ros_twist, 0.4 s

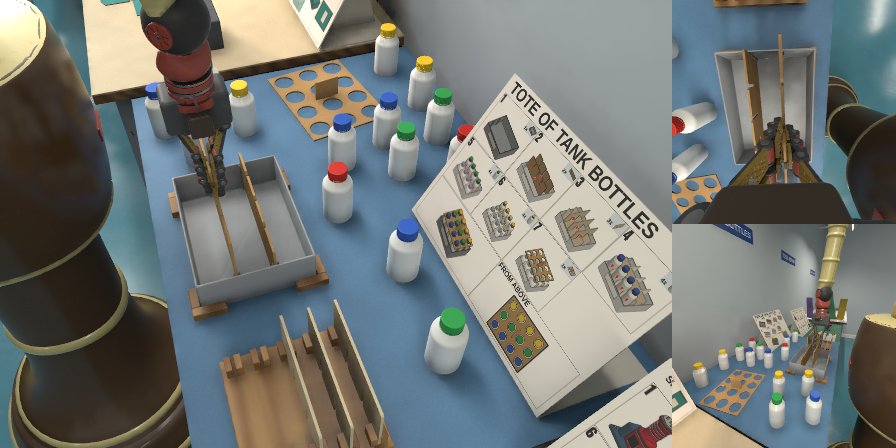R 355 -176 149, 0 3 -100, -100 1 0, 3. Base. Camera 322 -855 777, 22 63 -75, 94 -34 0

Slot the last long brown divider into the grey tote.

twist: {linear: {x: -0.001, y: 0.008, z: -0.024}, angular: {x: -0.06, y: -0.02, z: 0.00}}
gripper: {position: 0.000}
cmd_vel: {linear: {x: 0.000, y: 0.000}, angular: {z: 0.000}}
